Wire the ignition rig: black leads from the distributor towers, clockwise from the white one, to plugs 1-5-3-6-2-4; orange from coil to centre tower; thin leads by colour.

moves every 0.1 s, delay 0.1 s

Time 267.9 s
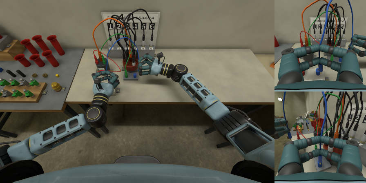C557 R499610366406500534534500594000t519496609i519507610m481505610r481495609e581600277 L466605345505501600600501495000t519505609i519493609m481494609r481505609e399601250 E500557

R492503501t500506495i500490492m500490492 L496503507
Rt500504497i500493495m500494495r500506495 L499501502
Rm500494496r500506496
hold
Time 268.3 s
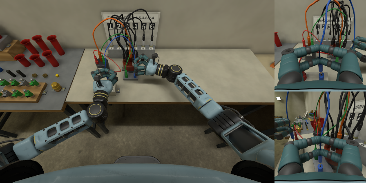C557 R495612367406501535535500594000t519495609i519507610m481505610r481494610e578600278 L464607349501500600600500499000t519505609i519493609m481494609r481505609e400602251 E500557

hold
hold
hold
R501499499 L501499499
R502499498 L502499499
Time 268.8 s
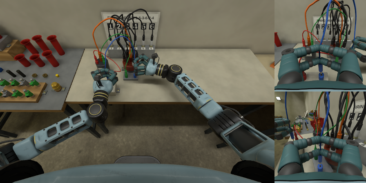C557 R495612367406501535535500594000t519495609i519507610m481506610r481494610e578600278 L464607349501500600600500499000t519505609i519493609m481494609r481505609e400602251 E500557

hold
hold
hold
hold
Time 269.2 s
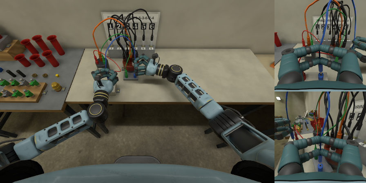C557 R495612367406501535535500594000t519495609i519507610m481506610r481494610e578601278 L464607349501500600600500499000t519505609i519493609m481494609r481505609e400602251 E500557

hold
R499503500 L500503500
R498507501500500501500 L500507502
R498509500 L500509502
R499508500 L500508501
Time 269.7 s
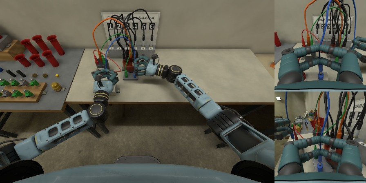C557 R495613367406500535535500594000t519495609i519507610m481506610r481494610e577601278 L464608349501500600600500499000t519505609i519493609m481494609r481505609e401602251 E500557

R500506499 L500506500500500499500
R500505499 L500505499
R500505499 L500505499
R500504499 L501504498
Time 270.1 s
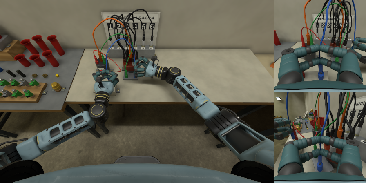C557 R495616367406500535535500594000t519495609i519507610m481506610r481494610e575601278 L464611350501500600600500499000t519505609i519493609m481494609r481505609e401603251 E500557

R500503499
Rm500493495r500507495 Li500511492m500510492r500490492
Rt500505496i500492494m500492494r500508494 Lt500494495i500510493m500509493r500491493
Rt500506495i500491493m500491493r500509493 L500501500t500493494i500511492m500510492r500490492
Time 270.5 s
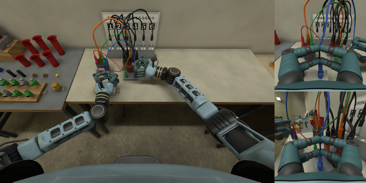C557 R494617367406500535535500594000t519495609i519507610m481506610r481494610e574601279 L464611350501500600600499499000t519505609i519493609m481494609r481505609e402603251 E500557

Rt500507495i500490492m500490492r500510492 Lt500492494i500512491m500511491r500489491
Rt500508494i500488491m500489491r500511491 L500501500
R500505499 L500505500
R500509500m500488491r500512491 L501509500
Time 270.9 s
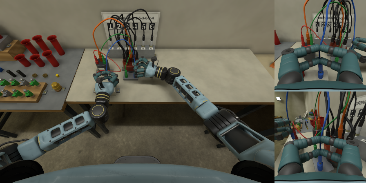C557 R494617368406500535535500594000t519496609i519507610m481505610r481494609e574601279 L464612350501500600600499499000t519505609i519493609m481494609r481505609e402603251 E500557

R500513501 L501513500
R500514502e493498504 L501515501
R499515501 L500515501
R499516501 L500516502
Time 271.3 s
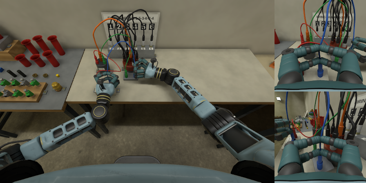C557 R494620369406500535535500594000t519496609i519507610m481505610r481494609e572601280 L464615351501500600600500499000t519505609i519493609m481494609r481505609e403604252 E500557

R500513502 L500513502
hold
hold
hold
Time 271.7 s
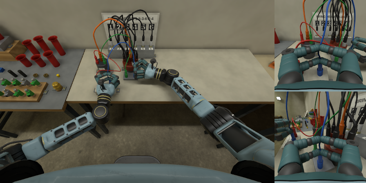C557 R494620370406500535535499594000t519496609i519507610m481505610r481494609e571601283 L464615352501499600600500499000t519505609i519493609m481494609r481505609e403605254 E500557

R500509502 L499509502
R500506501 L499505501
R500502501 L500502500500500500500
R500500500 L500499499
R500498499500500501500 L500498499
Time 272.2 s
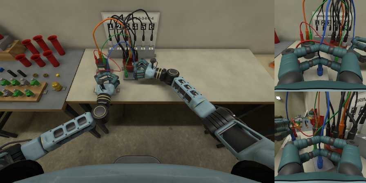C557 R494620369406500535535500594000t519496609i519507610m481505609r481494609e572601281 L465615351501500600600500499000t519505609i519493609m481494609r481505609e403604252 E500557

L500498499501500500500
R501498498 L500498498
L500498498
Lt500494496i500509494m500508494r500492494
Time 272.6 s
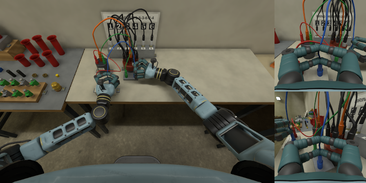C557 R494619367406500535535500594000t519496609i519507610m481505609r481494609e573601279 L465614349501500600600500499000t519505609i519493609m481494609r481505609e403604250 E500557

Rt500506496i500491494m500492494r500508494 Lt500496497i500507496m500506496r500495496
Rt500504498i500494496m500495496r500506496
R500499499
Rt500500498i500498497m500499497r500501497 Lt500500498i500502497m500501497r500499497
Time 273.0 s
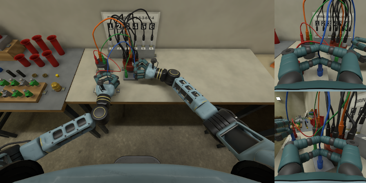C557 R494619367406500535535500594000t519495610i519507610m481505610r481494610e574602278 L465614349501499600600500499000t519505610i519493610m481494609r481506609e403604250 E500557

Rt500492499i500505498m500507499r500493499 Lt500508499i500495499m500493499r500507499
Rt500487500i500510499m500512500r500488500 Lt500513500i500489500m500488500r500512500
Rt500487500i500511500m500513500r500488500 Lt500512500i500489500m500488500r500512500
Rt500492500i500508500m500508500r500491500 Lt500507500
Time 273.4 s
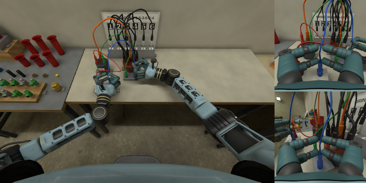C557 R494619367406499535535500594011t519486609i519513609m481513609r481487609e574602278 L465614349501499600600500499011t519514609i519487609m481487609r481513609e403604250 E500557

Rt500497500i500504500r500496500 Lm500496500r500504500
Rr500499500 Li500499500m500499500
R501499498
R505499497 L500500494
R510499495 L500500488e496498498
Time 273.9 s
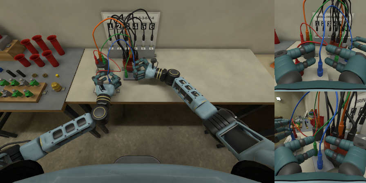C557 R494619367406500535535500594022t519481609i519519609m481518609r481481609e574601278 L465614349501499600600500499021t519519609i519481609m481481609r481519609e403604250 E500557

R521499492500500501500 L500499477
R531499488 L501499467
R542496487 L501497458
R547492488501499501500 L501495454501500500500
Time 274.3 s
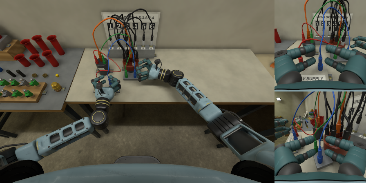C557 R500619365406499535535500594022t519481609i519519609m481518609r481481609e578602275 L465614343501500600600500499021t519519609i519481609m481481609r481519609e400603247 E500557

R548488491e530494489 L499490455501501500500
R544486494e526492492 L498488459502501500500
R536487497e521491495 L498488466501501500500
R528490499 L498490472501500500500
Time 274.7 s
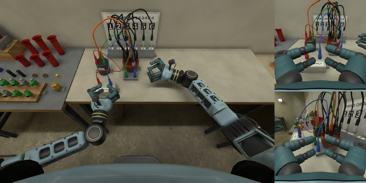C557 R516616362406498535535500594022t519481609i519519609m481518609r481481609e589601271 L464611328502499600600500498021t519519609i519482609m481481609r481519609e395600240 E500557

R518496500 L500494479500499500500
R510500500500500500500 L501498486500498500500
R505502499 L502500492
L501500496
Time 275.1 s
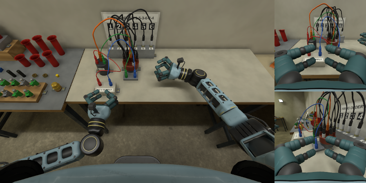C557 R524614362406498535535500594022t519481609i519519609m481518609r481481609e592600270 L464609320502499600600500498021t519519609i519482609m481481609r481519609e393598236 E500557

hold
hold
R499499499500500499500
hold
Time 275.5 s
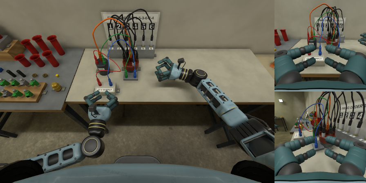C557 R524614362406498535535500594022t519481609i519519609m481518609r481481609e592600270 L464609319501499600600500499021t519519609i519482609m481481609r481519609e394599236 E500557

hold
R500498499t500495500i500506500m500506500r500494500 L500499499t500506500i500494500m500494500r500506500
R500497499t500484508i500517509m500517509r500483509 L500498499t500516508i500483509m500483509r500517509
R500496499t500482511i500518511m500519511r500482511 L500496499t500518511i500481511m500481511r500518511
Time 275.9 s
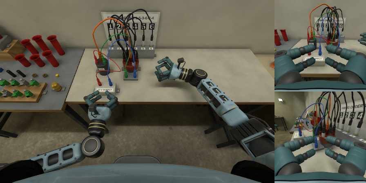C557 R524614362406499535535500594027t519478610i519521610m481521609r481479609e593599270 L464609319501499600600500499027t519522609i519479610m481479609r481521609e394599236 E500557

R500496499i500514509r500486509 L500496499m500486509
R500496499 L500496499
R500496499 L500497499
L500497499
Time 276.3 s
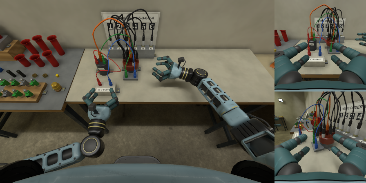C557 R524613362406499535535500594059t519462620i519537620m481537620r481463620e593599270 L465608319501499600600500499059t519538620i519463620m481463620r481537620e394599236 E500557

hold
hold
hold
hold
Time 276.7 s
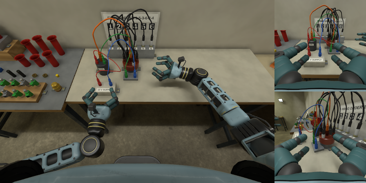C557 R524612362406499535535500594059t519462620i519538620m481538620r481462620e593599270 L465607319501499600600500499060t519538620i519462620m481463620r481537620e394599236 E500557

hold
hold
hold
hold
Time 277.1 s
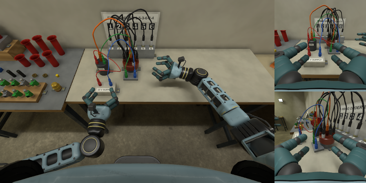C557 R524612362406499535535500594059t519462620i519538620m481538620r481462620e593599270 L465607319501499600600500499060t519538620i519462620m481463620r481537620e394599236 E500557

hold
hold
hold
hold
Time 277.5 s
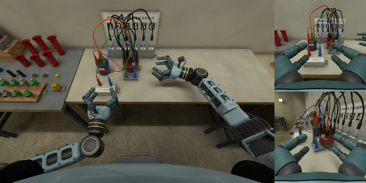C557 R524612362406499535535500594059t519462620i519538620m481538620r481462620e593599270 L465607319501499600600500499060t519538620i519462620m481463620r481537620e394599236 E500557

done
